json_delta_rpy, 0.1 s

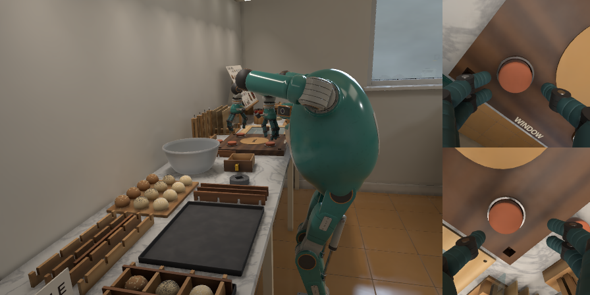R 475 -405 939, 4 -3 -100, 70 71 0, 74, tips 0 -46 145, 12 45 147, -12 45 146. L 254 -196 937, 0 0 -100, 64 -77 0, 59, tips 0 39 145, 12 -38 147, -12 -37 146. Base. Camera 46 1466 1327, 27 -93 -26, -96 -26 -6

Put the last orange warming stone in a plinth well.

{"right": {"position": {"x": 16.0, "y": 8.1, "z": 1.4}, "rotation": {"roll": 0.3, "pitch": 0.7, "yaw": 4.0}, "grip": 0.62}, "left": {"position": {"x": -0.4, "y": 0.8, "z": 5.2}}}
